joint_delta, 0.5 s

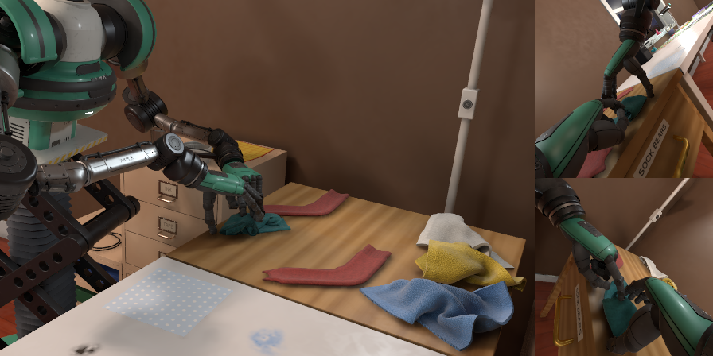R joints 55 48 -79 125 14 -50 53, 441 -7 205, 21 15 -97, 77 59 26, 77, tips 14 1 125, 21 93 126, 4 93 125, -13 93 122, -28 95 107. L joints 0 38 -20 119 69 -32 -42, 432 73 181, 30 -40 -86, -52 69 -50, 0, tips 32 -78 94, 29 -110 121, 6 -41 64, -10 -37 59, -22 -37 55. Torso joints 201. Base. Camera 748 -1022 670, -22 92 -33, 97 25 7

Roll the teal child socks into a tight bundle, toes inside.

R499493501488497507500482t502514500i500492500m500494500r500493500l500493502 L500500500500499499501500t500500500i500500500m500500500r500500501l501500500 B500500500
